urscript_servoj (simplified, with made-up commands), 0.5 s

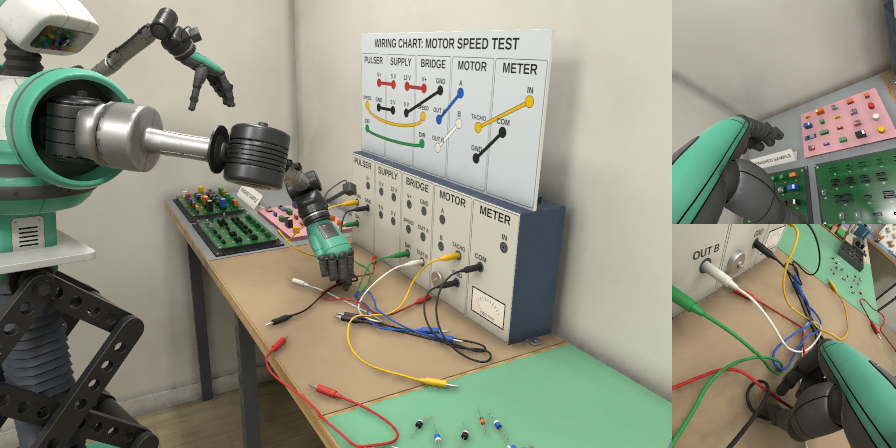R joints 86 58 -103 96 58 -98 152, 474 -388 18, 10 -3 -99, -29 -96 0, 3, tips 15 34 124, 16 60 126, 6 44 74, -10 40 66, -21 39 60. L joints 98 41 -62 108 66 -100 58, 512 113 353, 0 0 -100, -100 0 0, 96, tips 15 12 123, 21 -106 124, 4 -106 125, -13 -107 122, -28 -104 102. Torso joints 255. Base. Camera -320 -1164 510, 67 67 -31, 70 -71 -1
right: servoj([1.4947, 1.0063, -1.7950, 1.6696, 1.0128, -1.7095, 2.6552])
right: rq_move(246)
right: set_thumb([0.015, 0.034, 0.124])
right: set_index([0.016, 0.060, 0.126])
right: set_middle([0.006, 0.044, 0.074])
right: set_ring([-0.010, 0.040, 0.066])
right: set_little([-0.021, 0.039, 0.060])
left: servoj([1.7075, 0.7073, -1.0816, 1.8816, 1.1434, -1.7491, 1.0208])
left: rq_move(0)
left: set_thumb([0.015, 0.012, 0.123])
left: set_index([0.021, -0.106, 0.124])
left: set_middle([0.004, -0.106, 0.125])
left: set_ring([-0.013, -0.107, 0.122])
left: set_little([-0.028, -0.104, 0.102])
set_torso([0.255])
set_base([0.000, 0.000, 0.0000])

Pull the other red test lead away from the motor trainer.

right: servoj([1.4919, 1.0044, -1.7952, 1.6697, 1.0096, -1.7062, 2.6590])
right: rq_move(255)
right: set_thumb([0.015, 0.037, 0.124])
right: set_index([0.016, 0.056, 0.126])
right: set_little([-0.021, 0.039, 0.059])
set_base([0.000, 0.000, 0.0006])
